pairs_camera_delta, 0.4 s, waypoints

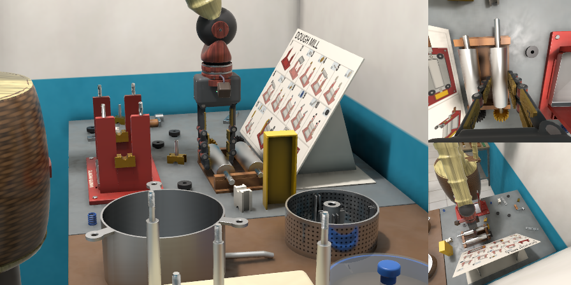R 7 30 1498, 1 95 30, -98 7 -20, 39. Camera 523, -1 -95 -30

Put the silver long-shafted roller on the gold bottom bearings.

position x=-64 y=-127 z=-46 rotation rx=+0.0 ry=+0.5 rz=+0.1 grip=-9
